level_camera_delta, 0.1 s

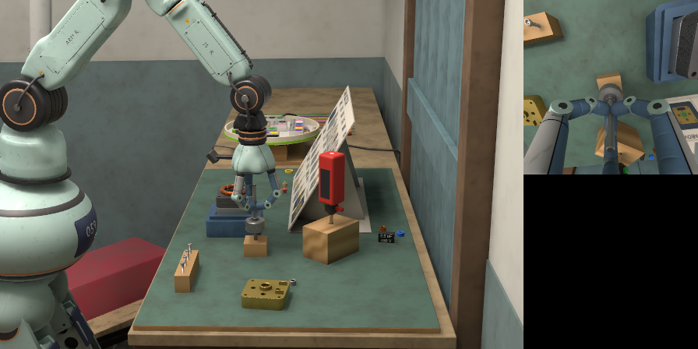R -29 581 1634, 0 100 0, 69 0 72, 2, tips 0 -9 132, 7 4 132, -8 5 132. Base. Camera 693, -1 29 96, 100 2 0

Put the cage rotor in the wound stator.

R497464508500500500498t500514490i484491484m518489483 B500500500
